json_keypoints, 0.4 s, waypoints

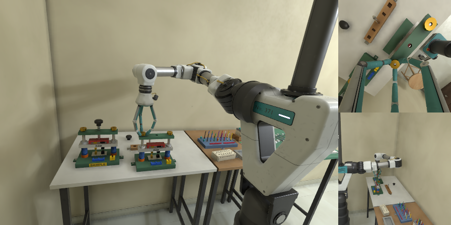R 330 -438 179, 0 0 -100, -15 99 0, 23, tips 0 -17 199, 16 9 199, -15 10 199. Base. Camera 445 305 515, -30 -91 -28, -96 28 10
{"arm": {"points": [329.9, -438.6, 299.1, 333.6, -459.6, 179.1, 327.0, -417.2, 179.2], "thumb": [0.0, -17.1, 199.1], "index": [16.3, 9.1, 199.5], "middle": [-14.9, 9.8, 199.1]}, "base": [0.0, 0.0, 0.000]}

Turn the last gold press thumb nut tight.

{"arm": {"points": [328.6, -438.4, 300.6, 322.7, -450.8, 180.5, 335.1, -425.7, 180.6], "thumb": [0.0, -3.2, 194.1], "index": [-3.8, -0.8, 191.6], "middle": [2.1, -3.5, 191.8]}, "base": [0.0, 0.1, 0.000]}
